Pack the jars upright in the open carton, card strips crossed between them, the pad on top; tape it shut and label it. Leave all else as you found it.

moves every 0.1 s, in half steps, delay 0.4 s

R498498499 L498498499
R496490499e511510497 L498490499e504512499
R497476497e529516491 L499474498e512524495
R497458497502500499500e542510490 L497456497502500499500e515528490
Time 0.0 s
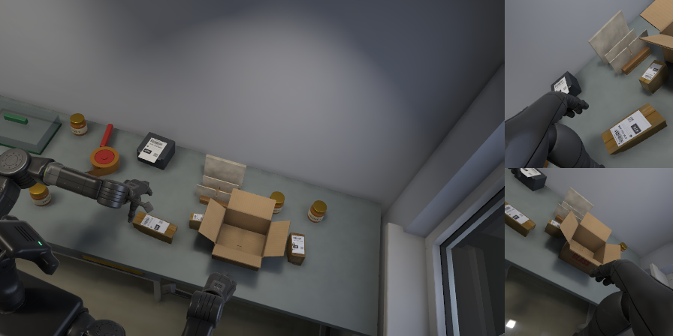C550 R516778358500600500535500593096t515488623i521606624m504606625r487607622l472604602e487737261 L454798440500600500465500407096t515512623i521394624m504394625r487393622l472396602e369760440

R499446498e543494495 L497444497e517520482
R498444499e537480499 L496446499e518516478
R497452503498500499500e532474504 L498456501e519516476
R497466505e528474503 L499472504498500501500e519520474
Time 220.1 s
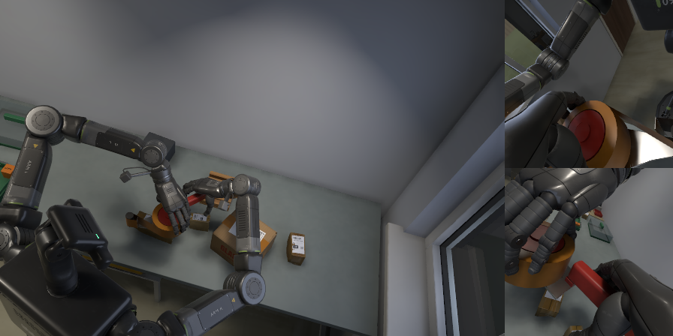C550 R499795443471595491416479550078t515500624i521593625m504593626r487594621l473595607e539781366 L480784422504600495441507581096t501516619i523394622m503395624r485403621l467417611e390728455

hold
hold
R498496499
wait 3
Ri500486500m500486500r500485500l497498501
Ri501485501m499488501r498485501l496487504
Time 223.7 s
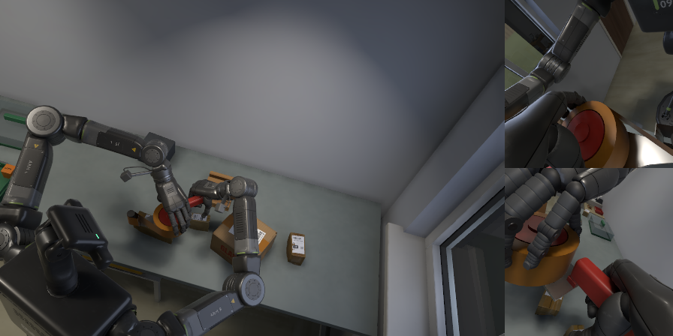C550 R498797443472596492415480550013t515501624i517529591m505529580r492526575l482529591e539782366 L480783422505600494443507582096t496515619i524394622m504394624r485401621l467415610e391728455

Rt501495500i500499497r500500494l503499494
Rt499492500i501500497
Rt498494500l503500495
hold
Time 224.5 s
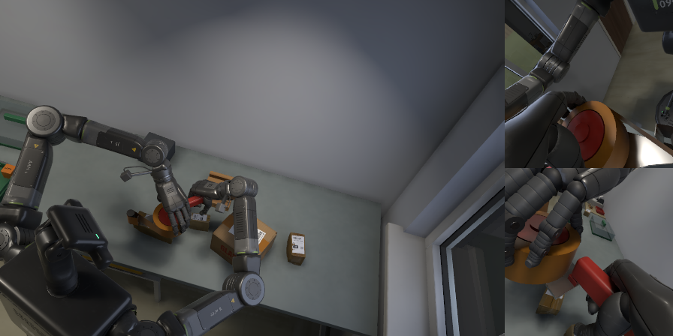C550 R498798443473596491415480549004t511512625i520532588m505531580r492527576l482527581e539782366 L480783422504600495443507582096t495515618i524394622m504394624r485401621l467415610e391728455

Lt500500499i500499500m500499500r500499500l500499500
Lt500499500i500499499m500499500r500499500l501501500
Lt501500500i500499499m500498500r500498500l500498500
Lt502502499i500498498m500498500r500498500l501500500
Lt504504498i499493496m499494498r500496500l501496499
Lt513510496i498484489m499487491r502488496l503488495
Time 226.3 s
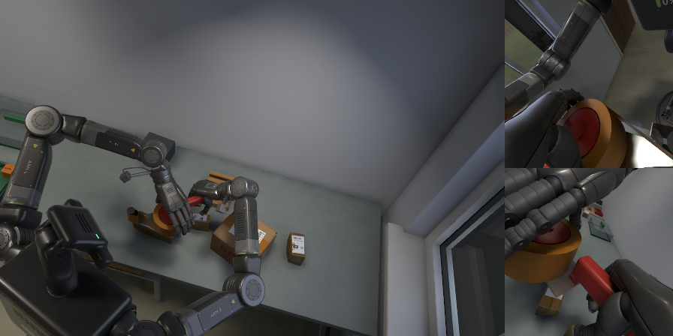C550 R498797443471595492416479549006t510511625i522533586m505532580r492527576l482527573e539782366 L480784422504600495441507581096t514526615i521381616m504380617r488380614l471383593e390728455

Ri501501497
Rt499504500m500501495
Rt499508499i501501497
L499500498
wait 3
L498480499
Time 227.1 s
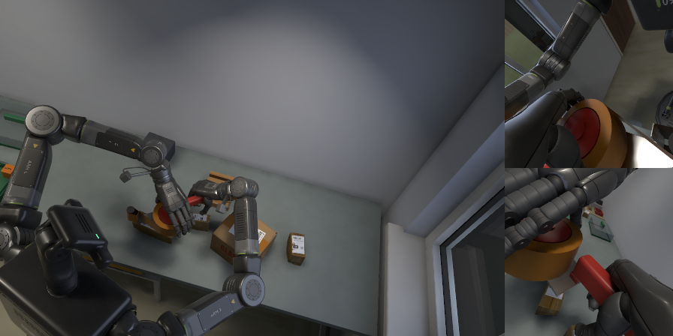C550 R498797443472596492415479549004t510515625i523535585m506532580r492528575l482528572e539782366 L480784422504600495441507581096t515526615i521381616m504380617r488380614l471383593e390728455

L498460499
L498432501
L495420503
L495428503
L496450501
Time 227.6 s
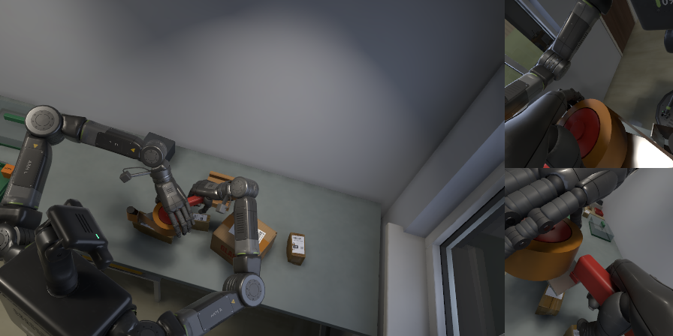C550 R498797443472596492415479549000t509519624i523535584m506533580r492528575l482528572e539782366 L480784422504600495441506581096t515526615i521381616m504380617r488380614l471383593e390727455

L498476499
hold
L499498498
hold
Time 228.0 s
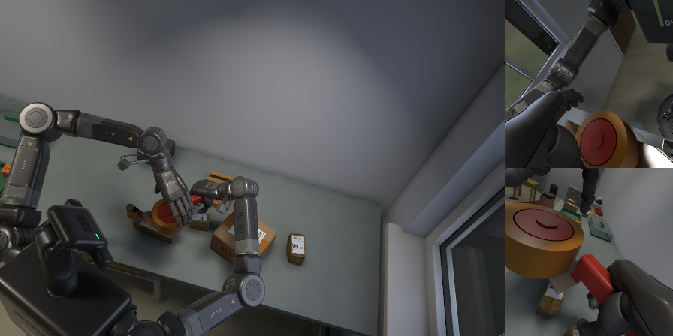C550 R498797443471595492416479549000t509519624i523536584m506533579r492528575l482528572e539782366 L479770423504600495441507581096t515526615i521381616m504380617r488380614l471383593e389722453

hold
R514488495502500499500 Lt500496502i500504503m500506503r500506504l501504503
R533480492507500496500 Lt500495503
R563464488518500488500 Li500505503m500505503r500507504l501504503
R587452485523500483500 L501500498500498500500i500505503m500504503r500506503l500504504
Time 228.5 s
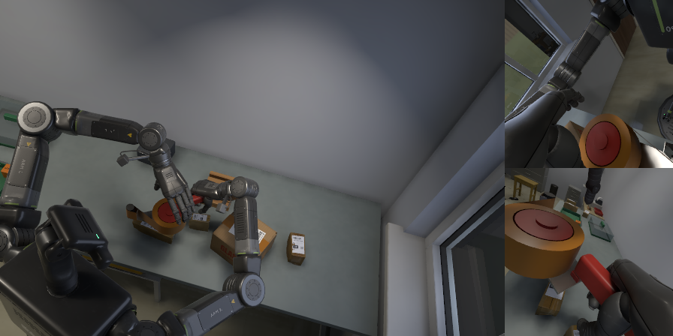C550 R498797443471595492416479549000t509519624i523536584m506533579r492528575l482528572e539782366 L479767423504600495441507581096t515526615i521381616m504380617r488380614l471383593e389721452

R604444484528502480500 L510504501499494498500i500505503m500504503r500506503l500506505
R608444483528502480500 L525512507497488495500t500498501m500504503r500505503
R606446480528502478500e530466456 L550528515494476490500t500497502i500504503m500505503r500505502l500504503
R605446480528502478500 L573542523493464488500t500497502i500504503m500505503r500505501l500505503
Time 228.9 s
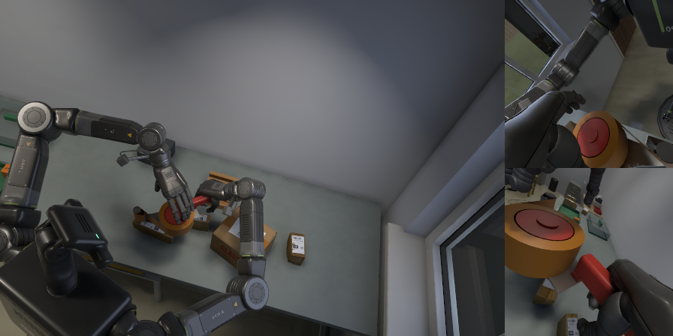C550 R507793442478597500414480548000t509519624i523536584m506533579r492528575l482528572e541781363 L479767423504600495441507581096t515521618i521385619m504386620r488386618l472387596e389721452

R606448476528502478500 L589550530492456483500t500495503i500506503m500505502r500505501l500505503
R603448471530502479500 L597554532491452481500t500495503i500507503m500505501r500506500
R600444464531500477500 L601560533491448481500t500495503m500505500l500501501
R594438458530498479500 L601566539492446483500t500494502i500504501r495503502
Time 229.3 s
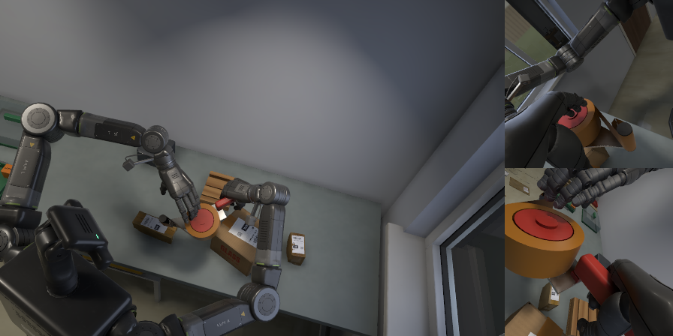C550 R529783440493598521412484545000t509519624i523536584m506533579r492528575l482528572e548775355 L486771425509599493432512573096t515519620i521390622m504391624r488393621l472393601e390723453

R587432451529496483500 L600572545491442485500t500494502i500506501m496505501r492502503
R586434448531494485500e516482448 L598574542491444487500i500505500m497503501r492503503l500502501
R587436444530494487500l503500497 L588564534492450490500t500492501i500504500m497505500r494507503l500503502
R597454447532498481500 L573542521495460488500t500494501i500503500r499506501
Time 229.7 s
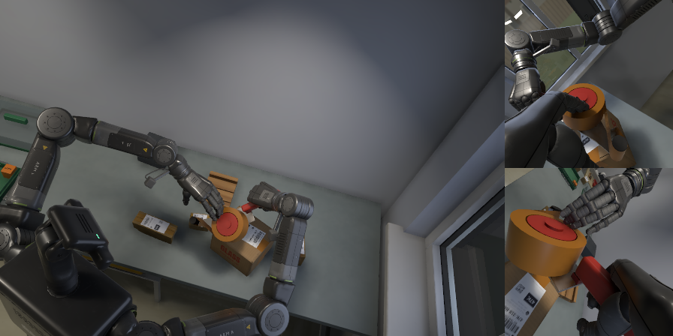C550 R552775436513590543411492545001t510519624i523538588m506532580r492527575l482527572e553771345 L507780430525596490417526548096t515513623i521397625m508393624r496389618l472397603e398727454

R595458444535500478500 L550526515496470491500i500504500m500505500l501500500
R592464441535500476500 L528516511497482495500t499497500i500504500m500505500r500505500l500503502
R591466437535502476500i501501498m500501496 L513504507501490496500i500503499m500505500r500506500l500504502
R589472436535502476500r500501495 L501500502501496498500i500504500m500505500r500506500l500503502
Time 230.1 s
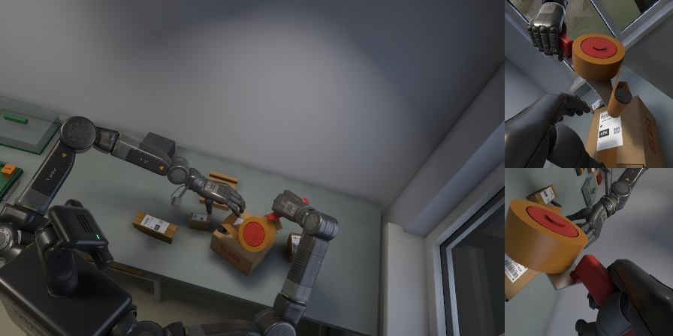C550 R572763427525574562409495542002t511517624i523536583m505532578r492526574l481530569e556769334 L526793437537593495409537517089t515505625i521403626m504400625r488392621l472399604e412729451

R585486437534502480500i501502498m500502496 Lt500498499i500504500m500505500r500506500l500502501
R577504442533502486500e494522459 Lt500497499i500506500m500505500r500506500l500504502
R565528451530504495500 Lt500497500m500505500r500506500l500505502
R554546460528504505500 Lt500495500i500505500m500505500r500506500
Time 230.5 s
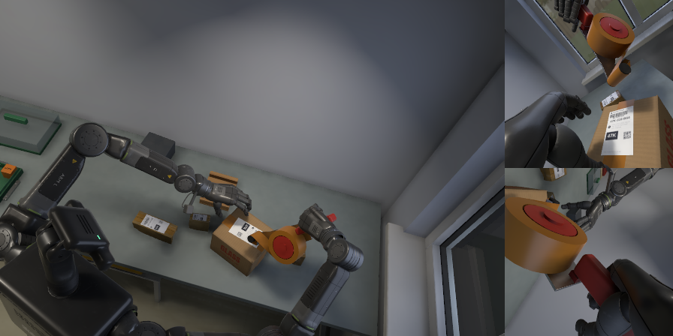C550 R592756416536551578409500542002t511517624i524536582m506533578r492527574l482530569e558771323 L532796440541591498409541505079t515501625i521408625m504406625r488400621l472403606e420727446

R541568471525502517500 Lt500494500i500505500m500505500r500506500l500504501
R531584477524502525500 Li500505500m500505500r500506500l500505501
R523598481523502529500 Lt500495500i500505500m500505500r500506500l500505500
R522604481521502530500 Lt500495500i500505500m500505500r500505500l500505500
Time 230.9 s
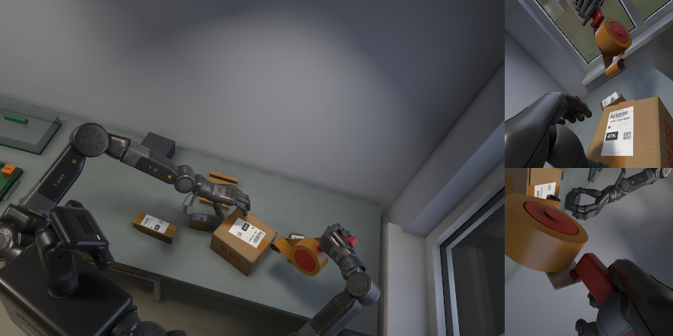C550 R608758405541528587410498544003t511518624i524537581m506533577r492527573l482530569e557776314 L532796439540591498409541505070t515498624i521414625m504412625r488407621l472408608e421727446

R519600484519500530500 Lt500495500i500505500m500505500r500505500l500504500
R516590486519500530500 Lt500495500i500505500m500505500r500505500l500505500
R511566490515500522500 Lt500495500i500505500m500505500r500505500l500505500
R506542493508500517500 Lt500496500i500505500m500505500r500505500l500504500
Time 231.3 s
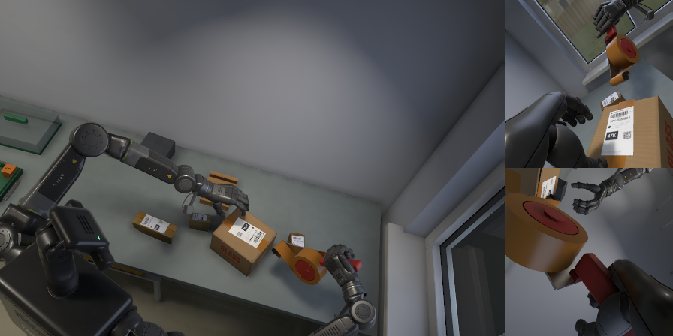C550 R615776401539519590413476542003t511518624i524537581m506533577r492527573l482531569e554786313 L532796440540591498409540505058t515492624i521420625m504418625r488415621l472415609e421727446

R499514496 Lt500496500i500505500m500505500r500505500l500505500
L496496499t500496500i500505500m500505500r500505500l500505500
R496494499 Lt500496500i500505500m500505500r500505500l500505500
R496494499499500502500 Lt500496500i500505500m500505500r500504500l500505500
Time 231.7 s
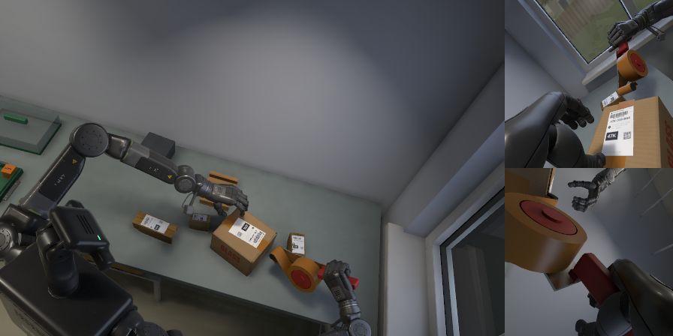C550 R618793399536514592418457538003t511517624i524537581m506533577r492527573l482531569e551793319 L532796440540591498409540505046t515486624i521426625m504424625r488420621l472421609e421727446

Lt500496500i500505500m500505500r500504500l500505500
Lt500496500i500505500m500505500r500504500l500505500
Lt500495500i500505500m500505500r500504500l500505500
R494494498 L496498501t500495500i500505500m500505500r500504500l500505500
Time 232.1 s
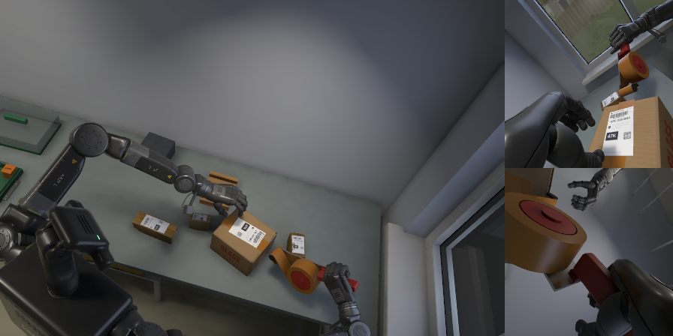C550 R619794398535514592419455538003t511517624i524537581m506533577r492527573l482531569e551793321 L532796440540591498409541505035t515481624i521432625m504430625r488427621l472426609e421727446

Lt500495500i500505500m500505500r500504500l500505500
Lt500495500i500505500m500505500r500504500l500505500
Lt500495500i500505500m500505500r500504500l500506500
Lt500495500i500505500m500505500r500504500l500505500
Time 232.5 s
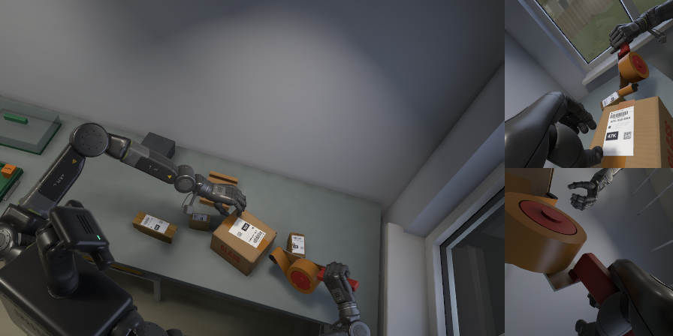C550 R619794398535514593419455538003t511517624i524537581m506533577r492527573l482531569e551793321 L532796440540591498409540505024t515476624i521438625m504436625r488431621l472432609e421727446

Lt500495500i500506500m500505500r500504500l501506500
Lt500495500m500505500r500504500l501506500
Lt500495500m500505500r500504500l500506500
Lt500495500r500504500l500504500
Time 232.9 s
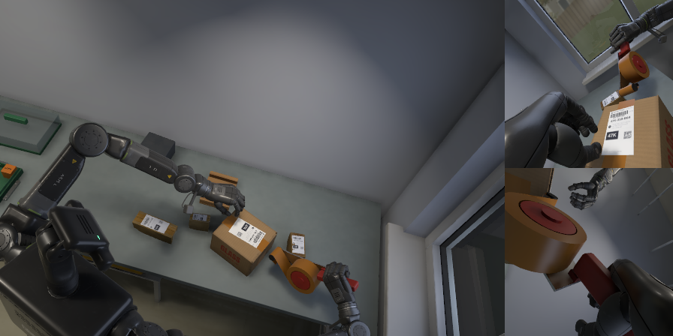C550 R618794398535514592419455538003t511517624i524537581m506533577r492527573l482531569e551793321 L532796440540591498409540505013t515471624i521444626m504442625r488436621l472439609e420727446

L496504499t500495500r500504500
L496516499t500495500r500504500
R493498502503498503500 L496536499t500495500r500504500
R487506509508496500500 L498552499t500496499i500503499m500501499r500505500
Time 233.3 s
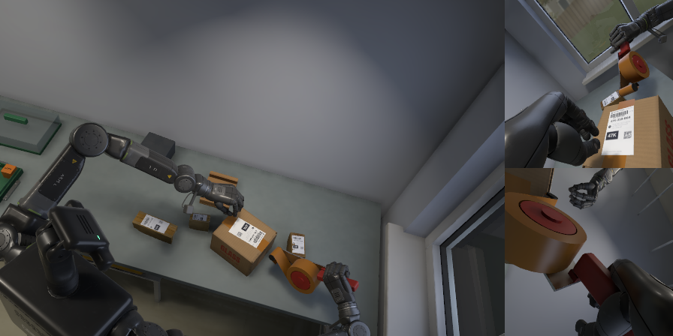C550 R618794398535514592419455538003t511517624i524537581m506533577r492527573l482531569e551793321 L532796440540591498409540505001t515465624i521449626m504448626r488441621l472446609e420727446

R484516514511492497500 L498556501t502483493i499510496m500505497
R481524518514490493500 L498550501t504471486i498517493m500508496
R477518517512492495500 L498536501t503477489i498513494m500506497
R475510516509494498500 L496526499t502488495i499509496m501502499
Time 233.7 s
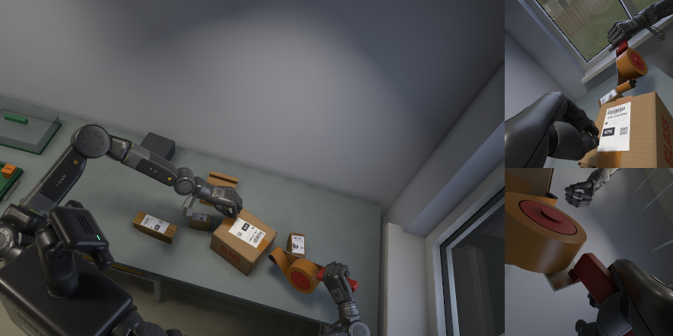C550 R618795399534513593419454536003t511517624i524537581m506533577r492527573l482531569e551793321 L532801440540591498409540505000t515460625i521449626m504449625r488446621l472447609e421729446

R479502511 L497514497t501500500i499502499m501499501
R481496509 L497504497t502500500i502501500m500499501
R481496508
R482496506 Lt500500499
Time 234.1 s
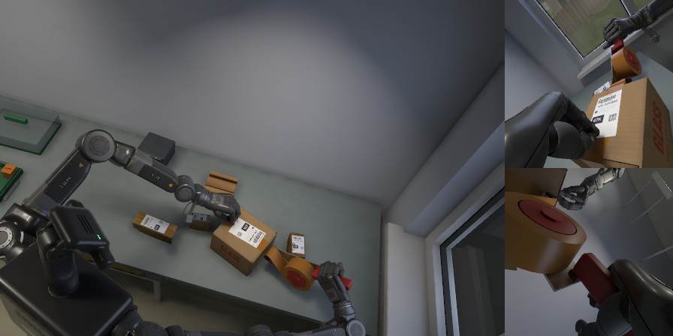C550 R615799402530503595415456528004t511517624i524537581m506533577r492527573l482531569e552790329 L532811440540591498409540505000t513455623i520450625m503452624r488449621l472447609e423737448

R486496507 Lt501494497i499506497m500502499
Rt499505500i500501498r500501495 Lt503480490i498514494m501506497
Ri500502498m500502496 Lt505467480i498520489m501509494
Rt500505500 Lt504473485i498516492m501507496
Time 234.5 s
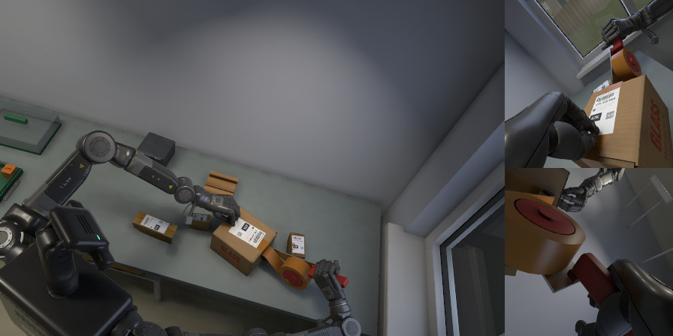C550 R612800404529502596414456527005t511516624i524537581m506533577r492527573l482531569e550795328 L532812440541591498409541505000t514456623i522448626m503450625r488449621l472447609e423738448

Ri500502498 Lt503484491i498511495m501504497
Rt500505500 Lt503494496i502507497m502503499
Lt502502500i505504500m501501500
Lt500508502i500499501m500499501
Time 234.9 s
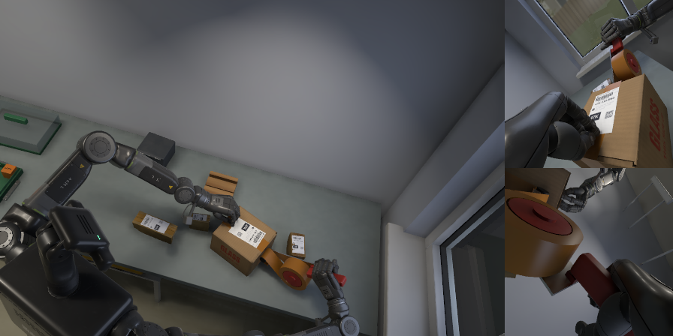C550 R611800405529502596414456527006t510515624i524538581m506534577r493527573l482532569e549797327 L532813440540591498409540505000t513451620i521450625m502451624r488449621l472447609e423738448

L496494501t499507501i500499501
hold
hold
Lt501494498i499504498m501502499
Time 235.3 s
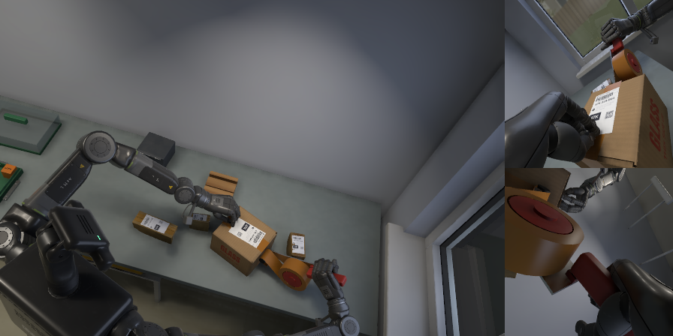C550 R611800405529502596414456526006t511516624i524539580m506534577r493528573l482532569e549797327 L532813440540591498409540505000t514453620i523449626m503451625r488449621l472447609e423738448

Lt503478491i498513494m501506496
R496492501 Lt505467482i497519490m501510494
R498488499502500507500 Lt504475487i497514493m501508496
R501482498507500512500 Lt502488494i498507497m502506498
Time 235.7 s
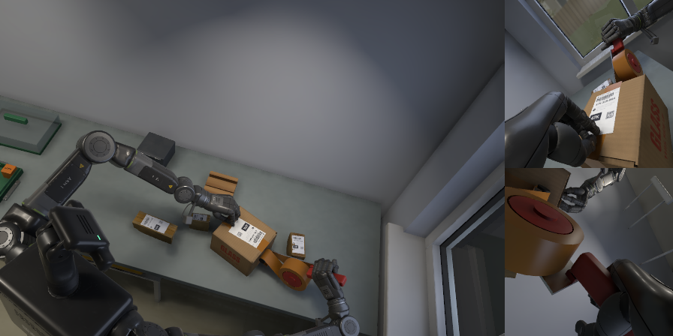C550 R611800405529502596414456526006t511516624i524539580m506534577r493528573l482532569e549797327 L532812440540591498409540505000t513459621i523448626m503449625r488449621l472447609e423738449

R501480498509500515500 Lt503499499i502503499m502504498
R498482501507502512500 Lt502507503i505498502m502503499
R495488505506502510500 Lt499512503i501495502m501501499
R490496506504500509500 Li501496502m501500500
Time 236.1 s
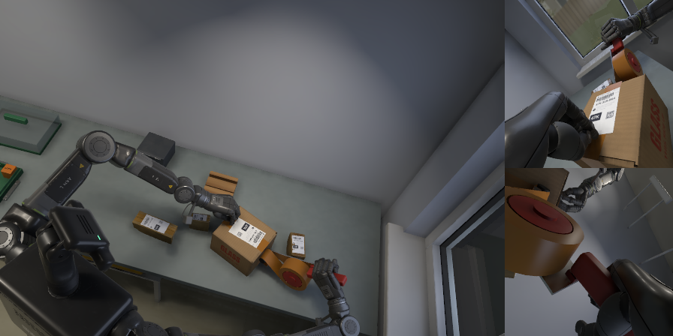C550 R611799405528502596415454526006t511516624i524539580m506534577r493528573l482532569e549796327 L532812440540591498409540505000t511447617i518453624m501449625r488449621l472447609e423738449

R490496506504500507500
Lt498510503
Li501496501
R493496504501502504500i501502498m500502496 Lt497509502
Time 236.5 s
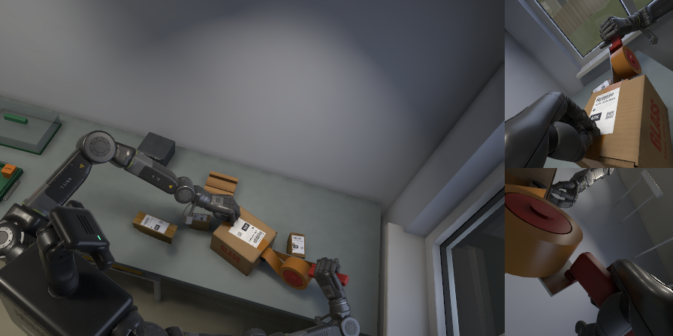C550 R612797405528499596418449524006t511515624i524539580m506534577r493528573l482532569e549796328 L532812440540591498409540505000t514449617i523452625m503450625r488449621l472447609e423738449

Lt497509502i502496501
Lt497510502i502495502
Ri500502498 Lt496509502m500499500
R495494505i500502497 Lt495515503i500498501m500498501
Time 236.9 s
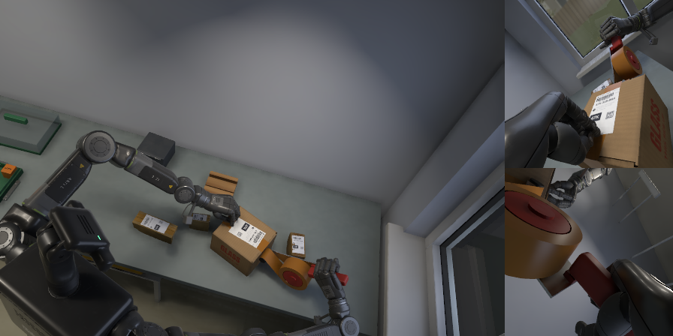C550 R612797405528499596418448523007t510515624i524539580m506534577r493528573l482532570e549796329 L532812440540591498409540505000t514451617i523451625m504451625r488449621l472447609e423738449

R497490505504502507500 Lt497512502i498500500
R500484506 Lt500508502i498501499
R500482506504502509500 Lt501504503
R500482506504502509500 Lt502503503i499501500
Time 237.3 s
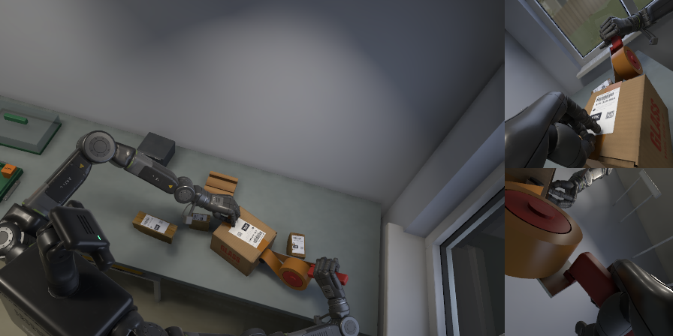C550 R612797405528499596418448523008t510515624i525541580m506535577r493528573l482532570e549796329 L532812440540591498409540505000t512459618i526446627m504450625r488449621l472447609e423738449

R500484506506502510500 Lt502502503
R500484506 Lt502501502i499498501
R496488507 Lt503501502i499500500
R494492507502502507500 Lt503500502
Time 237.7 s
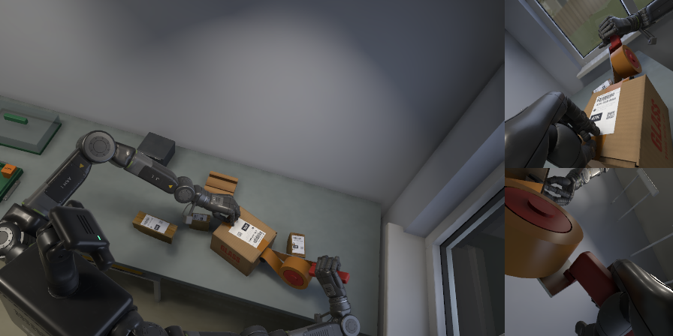C550 R612795406528498596419446523008t510515624i524541579m506535576r493528573l482533570e549795330 L532812440541591498409541505001t511466620i523450625m504450625r488449621l472447609e423738449

Lt503500502
Lt502500502
Lt502499501
Lt502498501i499501499
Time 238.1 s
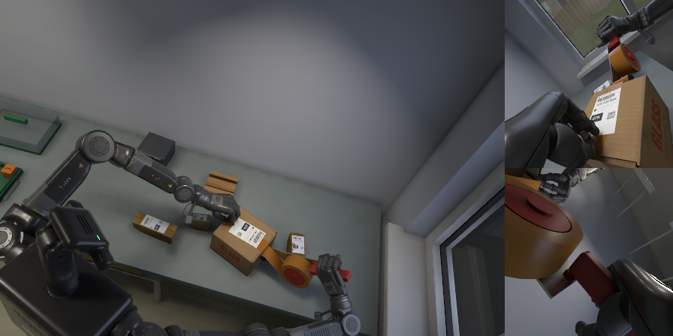C550 R613793406528497596419445522008t510515624i524541579m506535576r493528573l482533570e550794331 L532811440541591498409541505001t512465622i522449626m504450625r488449621l472447609e423738449

R495494505 Lt503500501i499492501m500493500r500494500l500495500
R495490505 L499502498t503508501i499491499m500488500r500489500l500490500
R495484505 Lt503517501i500484500m500487500r500484500l500484500
R497478503 Lt503525500i500482499m500484500r500483500l500486500
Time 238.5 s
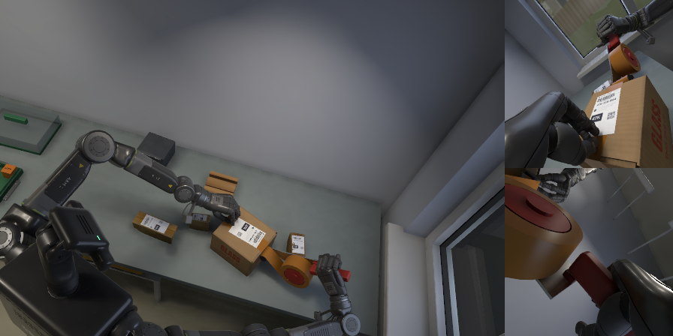C550 R613793406528497596420444521008t510515624i524541579m506535576r493528573l482533570e550794331 L532812440540591498409540505000t513462623i522449626m504450625r488449621l472447609e423738449

R500472500501502504500 L495500497t503533500i500480500m500482500r500482500l500486501
R505464495498502501500 L493488496t502540499i500481500m500481500r500481500l499481500
R508458492496502499500 L492472498t502544497i500482500m500482500r500482500l500480499
R509454488495502497500 L488456505t500545493i500482500m500481500r500482500l500481496
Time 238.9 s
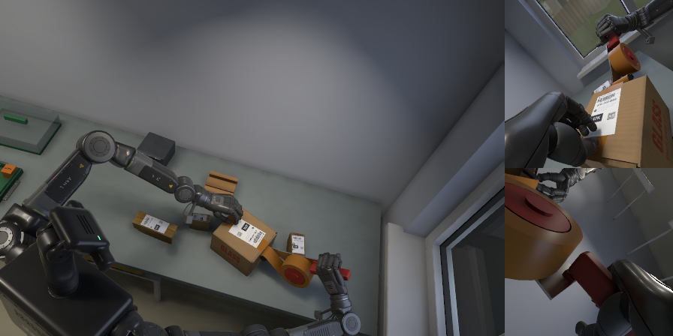C550 R612792407528497596420444521008t510515624i524541579m506535576r493528574l482533570e549795331 L532811440541591498409541505012t515465623i521438625m504438625r488436621l472435610e423738448

R504450491494502492500 L482440514500500500500t500524496i500482500m500481500r500485500l501484494
R484436500492504483500 L452440539500498500500t499503501i500483498m500481499r500482500l500486493
R460426512490504477500e497518458 L423452565499496502500t499498501i500484495m500482496r500481496l500485492
R441418520489506470500 L402462584499496504500t498503498i500484492m500484494r500482493l500484490
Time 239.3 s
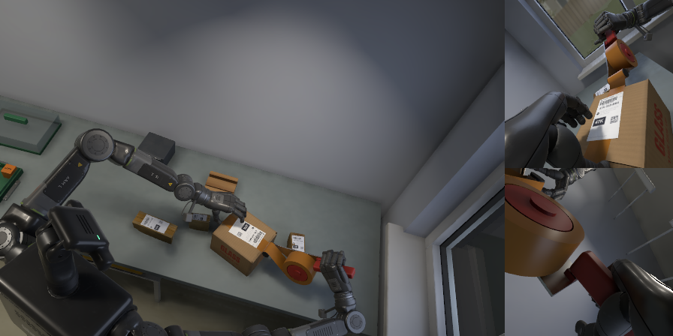C550 R614786406528498596419446522008t511516624i524542579m506535576r493528573l482533570e550793330 L532808440540592498409540505076t518506622i521414625m504415625r488414622l472412609e423736448

R436414524488504468500 L394462590501496504500t500510494i500485491m500486493r500484491l499484488
R438416525488504468500 L393466594501496504500t500508495m500490494r500491494
R438420525486504467500 L395466592501494504500t498504497r500495497
R431432534482506466500e511474480 L395466592499494504500t498501498
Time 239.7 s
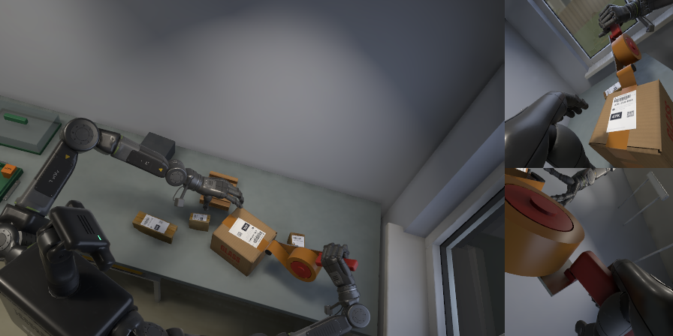C550 R611774407530500595413459527008t511516624i524542579m506535576r493528573l482533570e551794324 L522798449539592498408539503096t517518620i521392623m504392623r488391620l473396602e412730451

R420446545476506465500e514466485 L393464592499494504500
R411462555472506466500e514462495 L391466593499494504500
R407470562469506467500e516458510 L393464594501494504500
R404476566467506467500e516452525 L395464592501496504500
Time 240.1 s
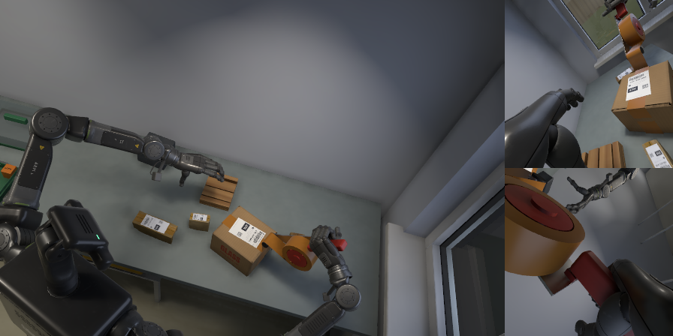C550 R599758412534501594407483533008t511516624i524542579m506535576r493528573l482532570e551793318 L501791468537593500407537501096t516527615i521380615m504379617r488379613l472384593e390730456

R404478568466508464500 L395464592501496504500
R402476567466508464500 L393464592499494504500
R402478567466508464500 L393466592499494504500
R404478566466506464500 L403468584499494504500
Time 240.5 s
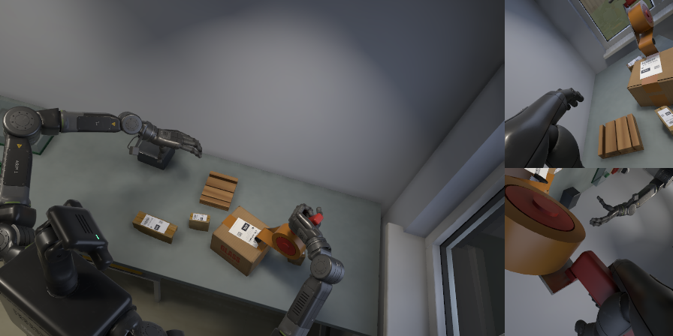C550 R582752424539510591408512538008t511516624i524542579m506535576r493528573l482532570e554786317 L480785487535594502406535497096t515526614i521379615m504379616r488379613l472384593e372733457

R404484566466506464500 L417472571
R406494566467506467500 L442480549501498502500
R407504564471504470500 L463488530501498502500
R409514563473502470500 L482492512
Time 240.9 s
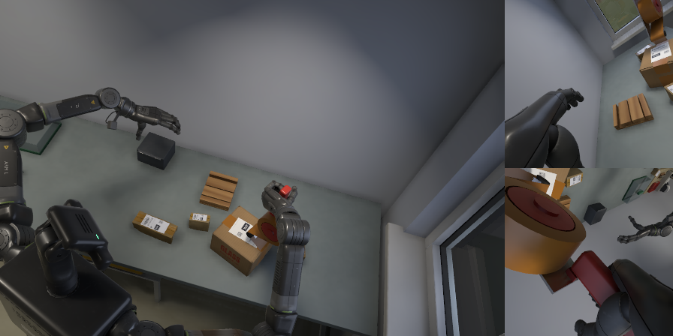C550 R563749437548519586418543537007t512516624i524542579m506535576r493528573l482532569e556776327 L459778505532595502406532493096t515526614i521379615m504379616r488379613l472384593e362737455

R410524561475502471500
R411530564475500471500
R411532564477500471500
R411532564477500471500
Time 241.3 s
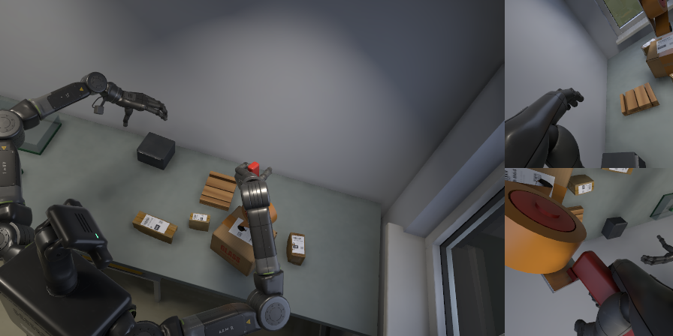C550 R545749451556523580432567528008t512516624i524542579m506536576r493528572l482531569e553766347 L448775515531595503405531492096t515526614i521379615m504379616r488379613l472384593e360738455

R411534562477500471500 L501498498
R411534562477498471500
R414536558477498471500
R425540551478500474500
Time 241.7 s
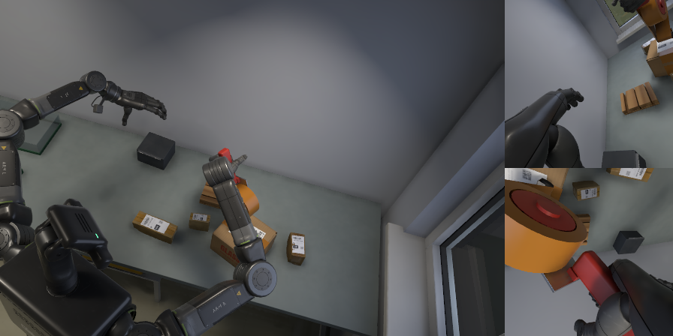C550 R527756464561523576447583517008t513516624i524542579m506536576r493528572l482531569e543759366 L447775515531595503405531492096t515526614i521379615m504379616r488379613l472384593e360738455

R438546540479500476500
R453554529480500480500e432490540
R465560522482500481500e445482527
R473560518484500481500e448482524
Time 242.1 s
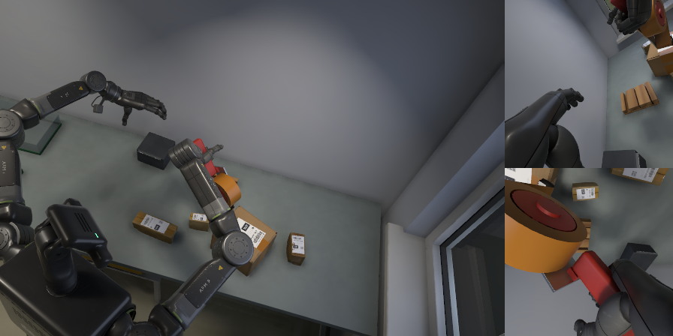C550 R510763477565522572465594504008t513516624i524542579m506536576r493527572l482531569e527755382 L447775515531595503405531491096t515526614i521379615m504379616r488379613l472384593e360738455

R473562518484498481500i501500498e444500525
R471560517484498483500i500501498
R471560517484500483500i500501497m500502496
R476552512487500486500i500502497
